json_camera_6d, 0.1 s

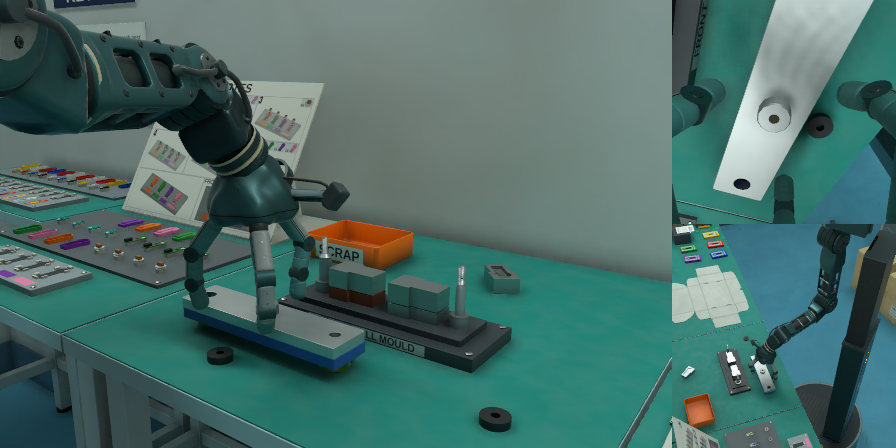R -85 84 700, 2 97 25, -71 19 -68, 100, tips 0 -56 152, 45 26 152, -58 33 152. Base. Camera 313, 0 -97 -25
{"arm": {"position": [-0.085, 0.084, 0.700], "rotation": [0.708, 0.161, -0.688, -0.706, 0.194, -0.681], "gripper": 0.100, "thumb": [0.000, -0.056, 0.152], "index": [0.045, 0.026, 0.152], "middle": [-0.058, 0.033, 0.152]}, "base": [0.000, 0.000, 0.000]}

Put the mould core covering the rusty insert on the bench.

{"arm": {"position": [-0.061, 0.048, 0.716], "rotation": [0.558, 0.195, -0.807, -0.829, 0.155, -0.537], "gripper": 0.095, "thumb": [0.000, -0.055, 0.152], "index": [0.047, 0.027, 0.152], "middle": [-0.052, 0.030, 0.152]}, "base": [0.000, 0.000, 0.000]}
